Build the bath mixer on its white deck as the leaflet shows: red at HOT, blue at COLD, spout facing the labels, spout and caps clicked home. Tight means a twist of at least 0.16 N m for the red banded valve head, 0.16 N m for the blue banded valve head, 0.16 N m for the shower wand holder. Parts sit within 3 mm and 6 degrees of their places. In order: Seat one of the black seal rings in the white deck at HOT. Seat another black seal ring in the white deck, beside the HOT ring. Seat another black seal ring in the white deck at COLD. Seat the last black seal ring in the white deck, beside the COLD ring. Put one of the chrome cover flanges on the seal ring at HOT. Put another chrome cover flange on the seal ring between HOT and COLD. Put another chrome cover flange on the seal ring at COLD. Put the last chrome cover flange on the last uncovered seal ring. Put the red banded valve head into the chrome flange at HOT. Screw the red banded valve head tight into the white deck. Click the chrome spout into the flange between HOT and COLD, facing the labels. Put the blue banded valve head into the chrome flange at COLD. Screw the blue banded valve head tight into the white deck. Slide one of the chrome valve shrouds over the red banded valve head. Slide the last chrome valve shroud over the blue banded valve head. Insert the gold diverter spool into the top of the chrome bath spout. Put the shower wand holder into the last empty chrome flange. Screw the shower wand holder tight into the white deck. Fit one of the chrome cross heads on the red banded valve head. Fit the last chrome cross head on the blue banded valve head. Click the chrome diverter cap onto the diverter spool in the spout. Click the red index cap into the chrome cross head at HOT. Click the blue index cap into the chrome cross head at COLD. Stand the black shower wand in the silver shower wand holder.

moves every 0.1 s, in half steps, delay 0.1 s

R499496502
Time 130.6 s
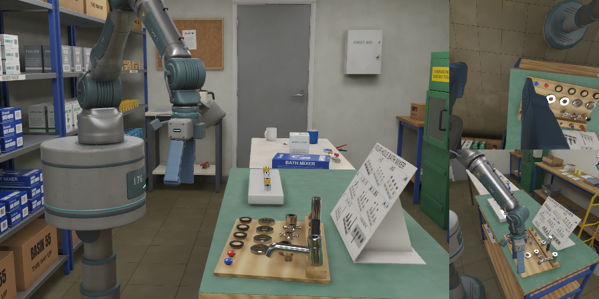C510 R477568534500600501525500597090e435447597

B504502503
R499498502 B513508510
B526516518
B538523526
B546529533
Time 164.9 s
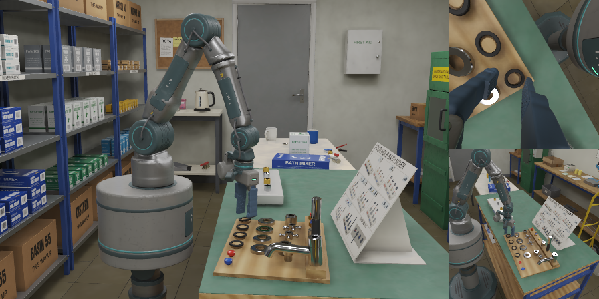C510 R515618641496600506446493584048e477469654

R510464480
R506482490
R501492498
hold
hold
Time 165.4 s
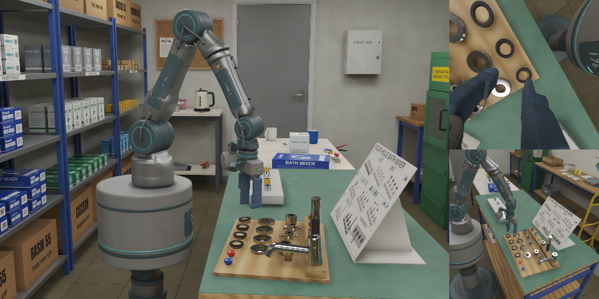C510 R517611637496600507446492584048e474467655

R485510516495482497500
R474524529490464493500
R474532530490466493500
R483536517494480495500
R492534506498492496500
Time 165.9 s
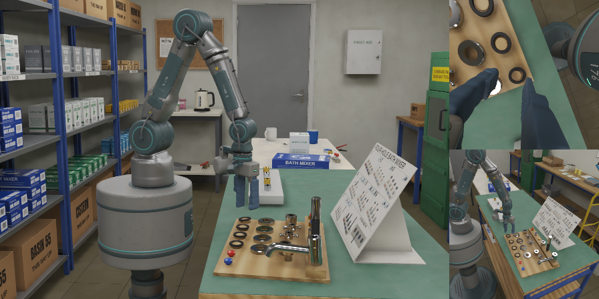C510 R513617642499600500430499572048e476468657

R496528501
R497524503500500500500
R497522503
R499520501
R500516500
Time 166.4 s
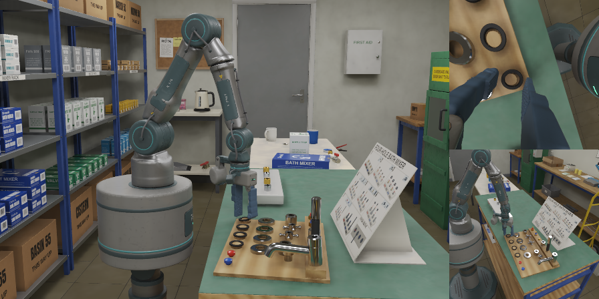C510 R513625642500600500429500570048e483472654

R500510500
hold
R499498499
hold
R501496499
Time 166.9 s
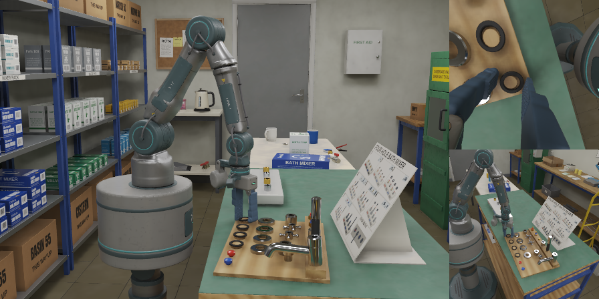C510 R513627642500600500429500570048e484473653

R500492500
R500492500
R500492500
R501494499
R501494499
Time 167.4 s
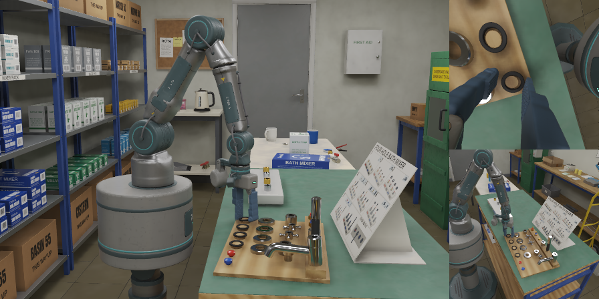C510 R513625641500600500429500570048e483472654

R500494500
hold
R494496503
R493496504
hold
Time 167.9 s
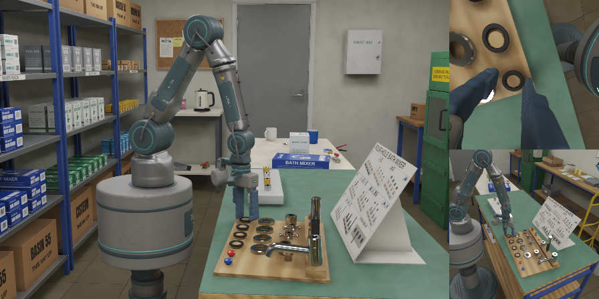C510 R513625641500600500429500570048e483471654

R497498503
hold
hold
R500480500500502500500
R504460496501508501500
R513446487506524503500
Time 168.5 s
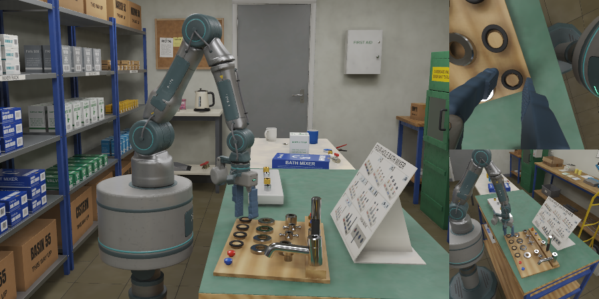C510 R513621641499600500431499572048e479469655

R519446480509536506500
R520456480508532507500
R512470487506522505500
R504484493503512502500
hold
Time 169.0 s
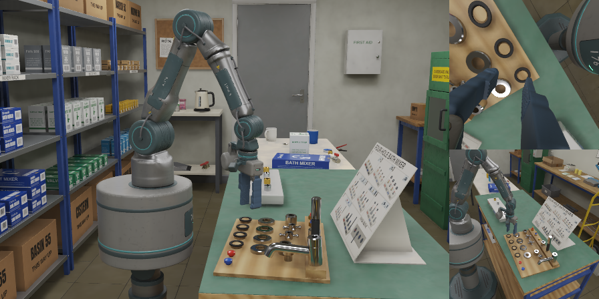C510 R517611637496600507449492586048e474467655

R499498502
hold
R497502505
R489520515
R484542528
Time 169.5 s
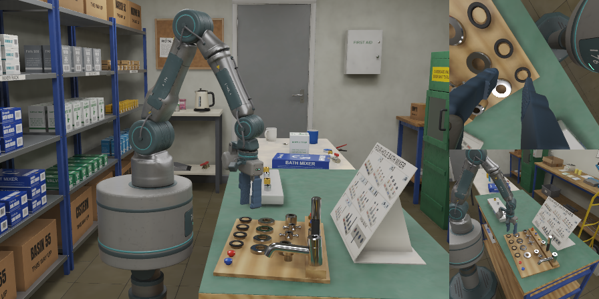C510 R517613638496600507449492586048e475468655

R483554529
R486554524
R490544513
R495530504
R499514497
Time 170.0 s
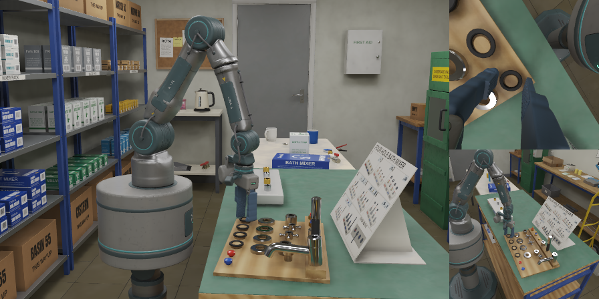C510 R514626643496600507449492586048e485473652

R502504497
R502500497
R500500500
hold
hold
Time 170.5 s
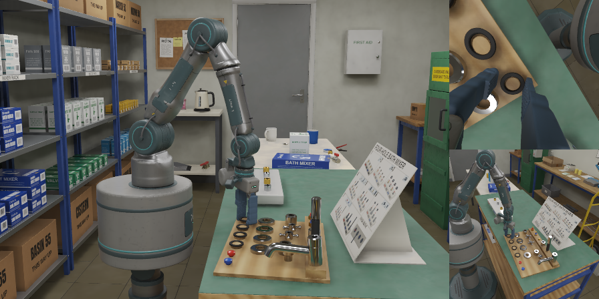C510 R515627642496600507449492586048e486474651

hold
R498498499
hold
R498500499
R500500500
R500500500500500500487
hold
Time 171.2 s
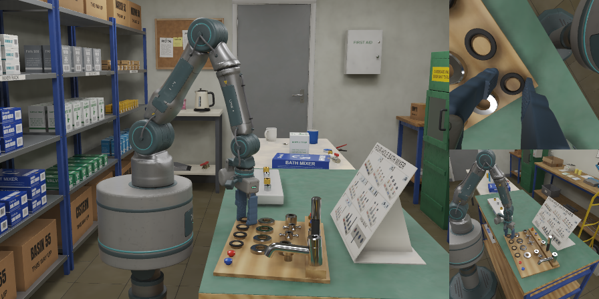C510 R515627642496600507449492586048e487474651

hold
hold
hold
R499500502500500500493
R499498502500500500504
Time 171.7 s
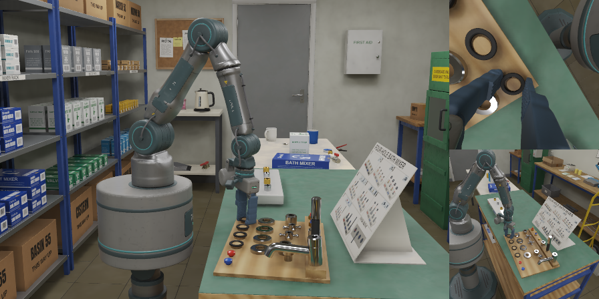C510 R515627642496600507449492586040e487475651

hold
R497496501
R497494501
R497492501
R497490501
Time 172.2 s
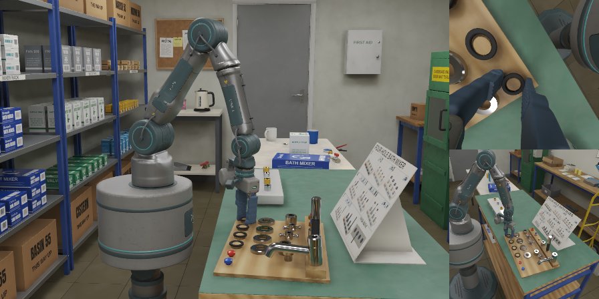C510 R515627641496600507449492586035e486474651

R499490502
R499490502
R499492502
hold
hold
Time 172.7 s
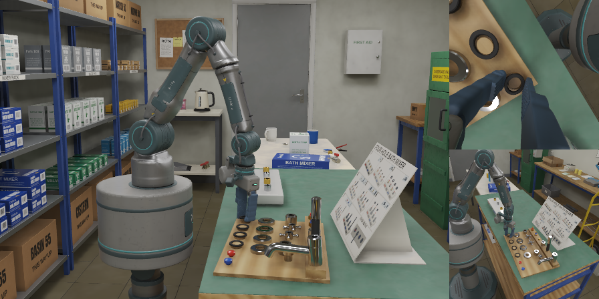C510 R515625641496600507449492586035e485473652

hold
R497490501
R497484501
R498482503
R499486502
R499490502
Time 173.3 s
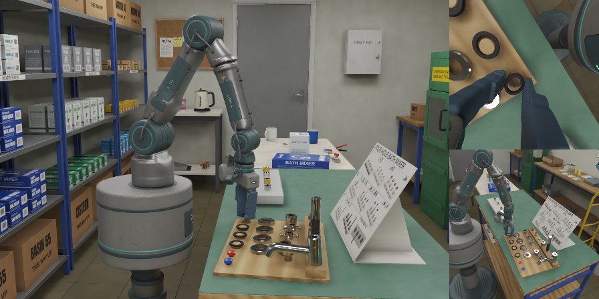C510 R515622642496600507449492586035e482471653

hold
hold
hold
R500482504
R502466513
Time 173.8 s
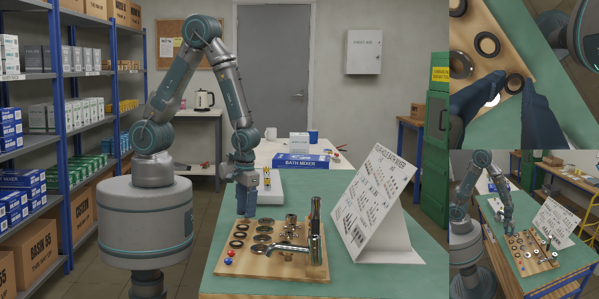C510 R515621642496600507449492586035e481471653

R506454534
R510454554
R516460576502500501500
R519466590
R522472597
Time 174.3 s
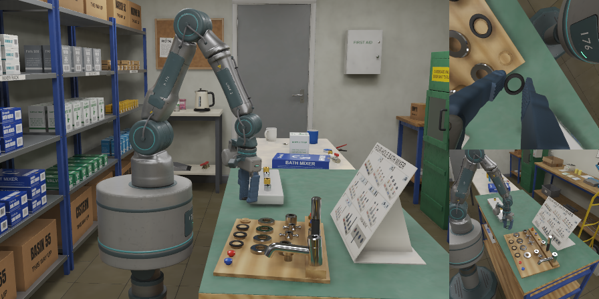C510 R518610657495600507450492586035e473465664

R520476600
R522478601504500500500
R522480601
R522480601504500500500
R521480603504500500500
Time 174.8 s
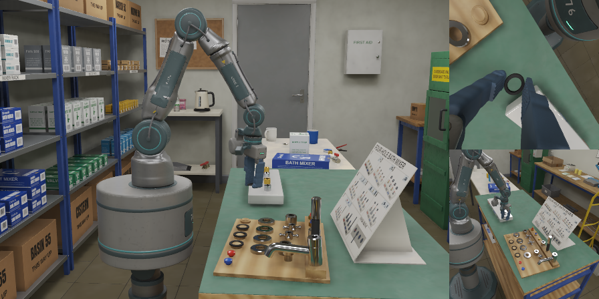C510 R524605682495600507450491586035e472464675

R522482601504500500500
R520486600
R522488601504500500500
R522490601506500501500
R522494601
